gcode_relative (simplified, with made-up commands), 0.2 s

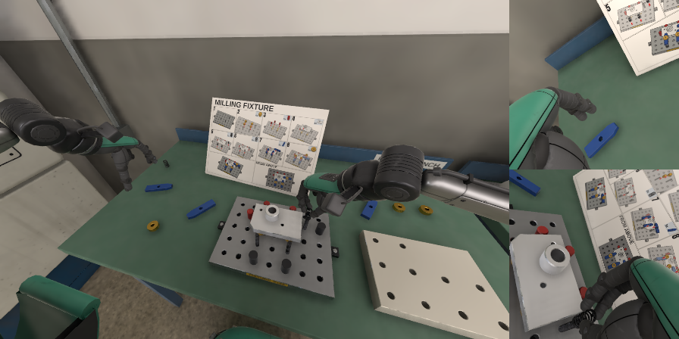R 410 -39 113, -2 0 -100, 71 71 -1, 7, tips 15 36 124, 24 58 125, 6 58 124, -10 43 56, -22 42 51. L 384 425 171, 0 -1 -100, -99 -17 0, 95, tips 15 8 124, 23 -102 125, 6 -102 126, -10 -40 66, -22 -40 59. Base. Head 15 35. Camera 127 23 475, 73 21 -65, 26 -97 -2

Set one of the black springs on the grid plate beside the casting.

T1 G91 G1 X1.3 Y0.1 Z-7.2 A0.0 B0.0 C0.0 S0.0
